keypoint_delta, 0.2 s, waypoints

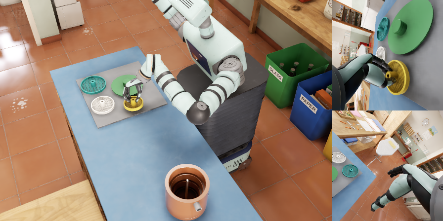R -285 707 1426, 0 100 0, -88 0 -47, 81, tips 13 -10 103, 18 89 104, 3 90 105. L -151 1080 1079, -1 92 -38, 97 -8 -21, 16, tips 13 -25 104, 18 -53 105, 4 -54 105. Base. Camera 1126, 0 73 68, 100 1 0

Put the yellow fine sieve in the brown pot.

R500500500500500500500500500 L507466484486500503513498497t501492498i499506498m500504499 B500500500
